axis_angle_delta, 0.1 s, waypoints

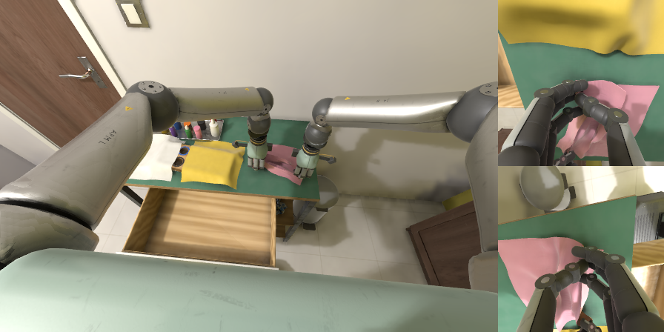R 551 -171 836, -1 0 -100, -99 11 1, 0, tips 0 3 139, 23 -4 141, 0 12 147, -23 -4 141. L 577 12 837, -1 -1 -100, 100 -7 -1, 0, tips 0 0 140, 23 1 141, 0 -15 147, -23 1 142. Base. Head 5 56. Camera 127 5 1490, 55 5 -83, 9 -100 0

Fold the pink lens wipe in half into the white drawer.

right position: 0.0 0.0 0.8; rotation: 0.14 0.93 -0.35 0.1; thumb: 0.0 1.2 -0.7; index: 0.0 -0.1 0.0; middle: 0.0 -1.9 -0.7; ring: 0.0 0.0 0.0
left position: 0.0 -0.1 0.8; rotation: -0.01 -0.49 0.87 0.7; thumb: 0.0 -1.3 -0.7; index: 0.0 0.1 0.0; middle: 0.0 1.8 -0.7; ring: 0.0 0.3 -0.1
base: 0.0 0.1 0.0
head: -0.5 -0.1
